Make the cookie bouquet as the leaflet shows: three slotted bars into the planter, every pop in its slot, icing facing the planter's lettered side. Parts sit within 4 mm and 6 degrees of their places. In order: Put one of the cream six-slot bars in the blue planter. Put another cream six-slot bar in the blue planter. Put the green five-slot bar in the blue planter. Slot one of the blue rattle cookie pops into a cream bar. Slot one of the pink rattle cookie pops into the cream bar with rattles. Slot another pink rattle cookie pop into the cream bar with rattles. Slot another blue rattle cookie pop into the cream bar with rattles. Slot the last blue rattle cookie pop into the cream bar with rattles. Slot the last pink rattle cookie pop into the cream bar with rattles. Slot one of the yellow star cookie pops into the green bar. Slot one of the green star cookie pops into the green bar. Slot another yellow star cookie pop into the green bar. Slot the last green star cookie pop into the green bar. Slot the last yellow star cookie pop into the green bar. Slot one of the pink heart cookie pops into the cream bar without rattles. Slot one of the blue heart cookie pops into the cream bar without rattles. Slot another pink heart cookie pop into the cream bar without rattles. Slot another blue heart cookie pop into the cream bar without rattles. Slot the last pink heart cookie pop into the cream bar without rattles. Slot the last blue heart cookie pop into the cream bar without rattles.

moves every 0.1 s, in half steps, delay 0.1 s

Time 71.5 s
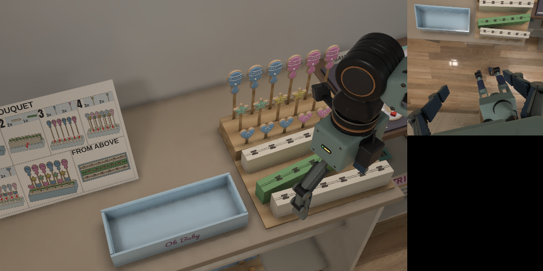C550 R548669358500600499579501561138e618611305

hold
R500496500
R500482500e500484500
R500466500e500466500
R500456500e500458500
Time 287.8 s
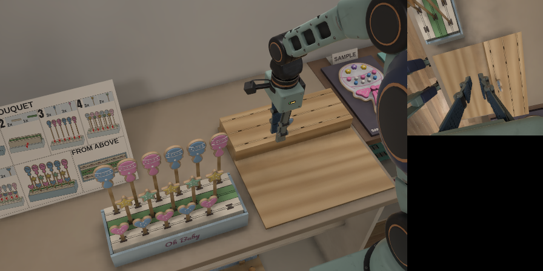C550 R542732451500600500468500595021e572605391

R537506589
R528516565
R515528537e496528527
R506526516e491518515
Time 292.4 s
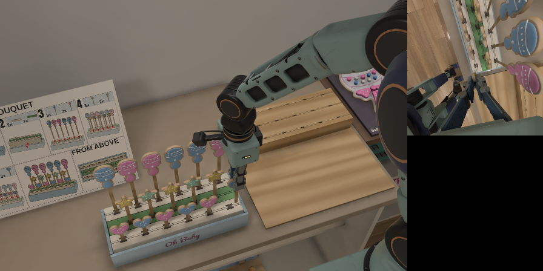C550 R510727404501600500468500595008e562596369

R494516502
R500508500
hold
hold
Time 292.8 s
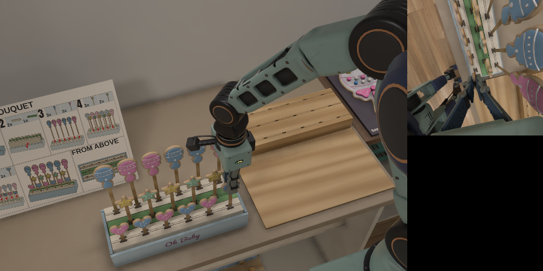C550 R508731405500600500468500595008e559598372

R500500500
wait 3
R497502500
R496504501
R496508501
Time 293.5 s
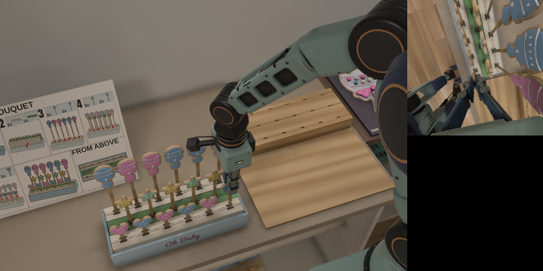C550 R507731405500600500468500595008e559598372

R500510500
R502510499
R500510500
R500510500
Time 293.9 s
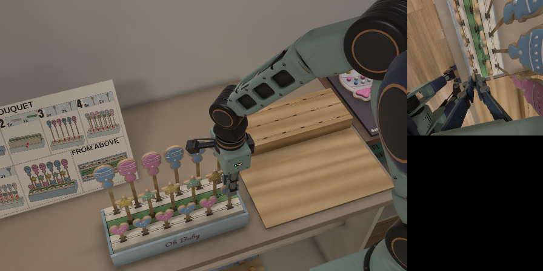C550 R507733405500600500468500595008e558599373

R500512500
R500512500
R500510500
R500508500
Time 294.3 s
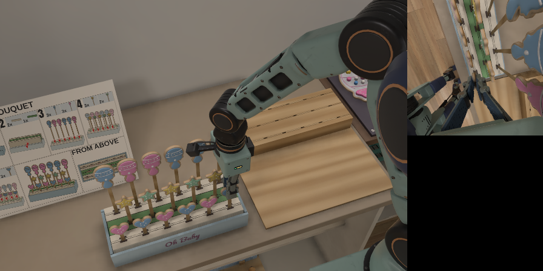C550 R507736405500600500468500595008e557600374

R500510500
R500510500
R500510500
R500510500
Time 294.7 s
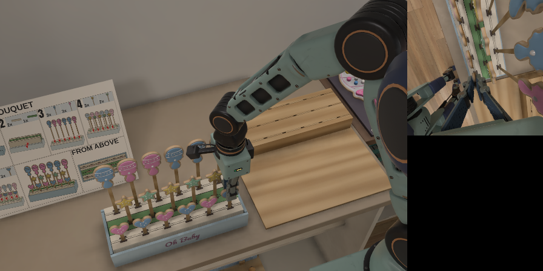C550 R507738405500600500468500595008e556601375

R500510500
R500510500
R500508500
hold
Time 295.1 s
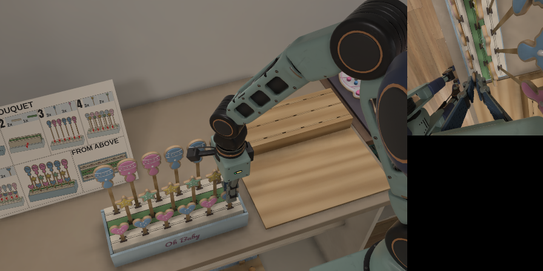C550 R507740405500600500468500595008e555602376

hold
hold
R500500500500500500507
hold
hold
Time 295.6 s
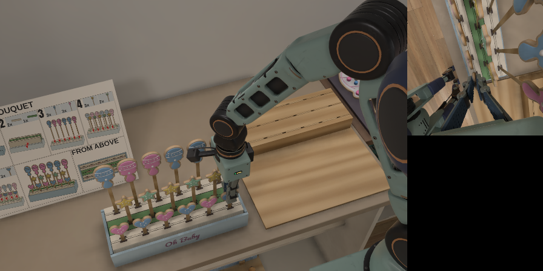C550 R507741405500600500468500595009e554602376

hold
hold
hold
R500492500
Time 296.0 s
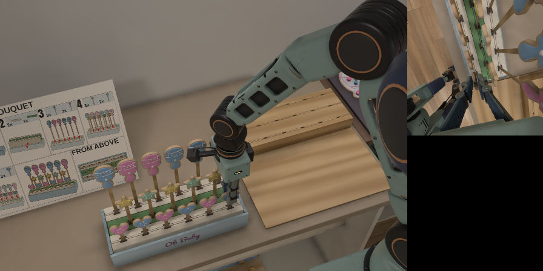C550 R507741405500600500468500595015e554602376

R500480500
R500466500
R503454500
R513444500
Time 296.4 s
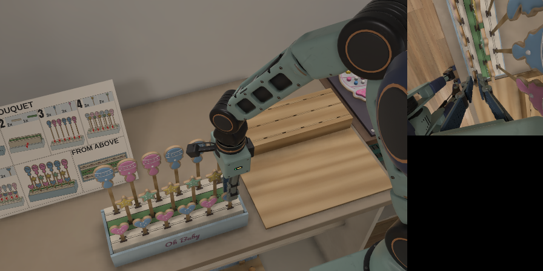C550 R507735405500600500468500595015e557600374

R530440501500500500509
R559448509
R585460518499500498515
R594464523
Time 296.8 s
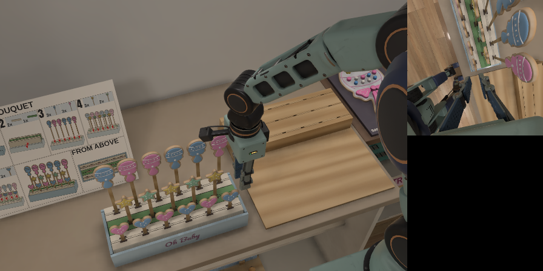C550 R514724406500600501468499595024e567594367

R596464525499502498507
R596464525
R593466522499500498504
R571474517
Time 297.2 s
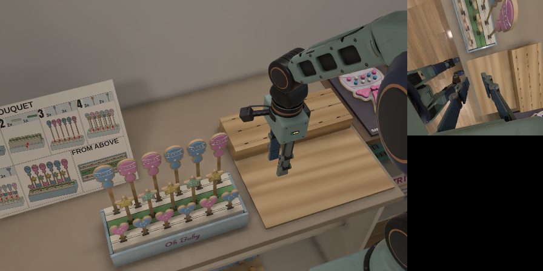C550 R535716411499600500469500595037e578590358

R549482512
R524492507
hold
hold
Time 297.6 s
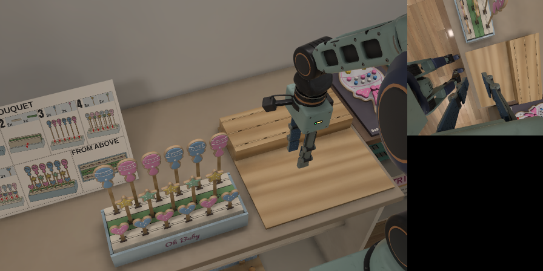C550 R547711414499600500469500595040e582588353

hold
hold
hold
hold
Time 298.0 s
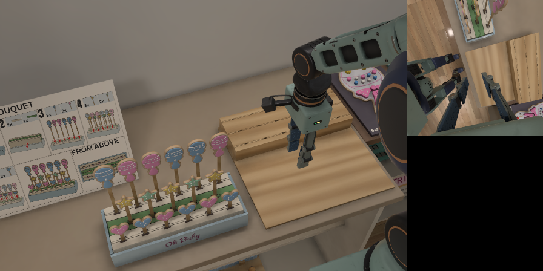C550 R547712414500600500469500595040e582588353

hold
hold
hold
hold
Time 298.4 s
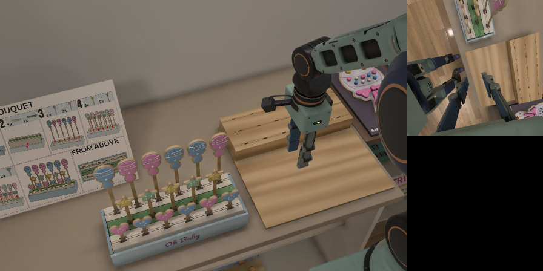C550 R547712414500600500469500595040e582588353

hold
